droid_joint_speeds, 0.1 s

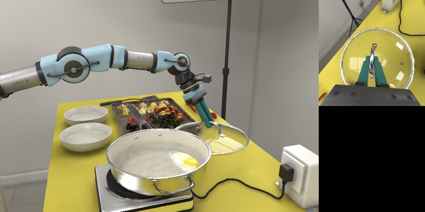R joints 46 70 7 30 -31 58 -110, 707 -781 111, 4 -51 -86, -97 20 -17, 13. Torso joints 685. Camera -248 -1118 530, 82 47 -33, 49 -87 -2

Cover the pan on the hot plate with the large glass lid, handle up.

[-0.11, -0.22, -0.03, -0.16, 0.02, 0.44, -0.02, 1.00, 0.000]
